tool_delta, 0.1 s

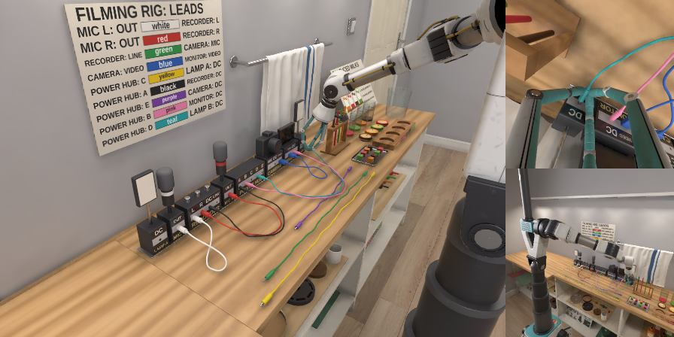R 223 560 1259, -27 94 20, -60 0 -80, 4, tips 0 -17 198, 5 1 199, -3 1 199. Base. Camera 600, 0 46 89, 100 0 0

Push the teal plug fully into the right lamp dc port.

R496501497500499500512t500515495i478489489m521488490 B500500500
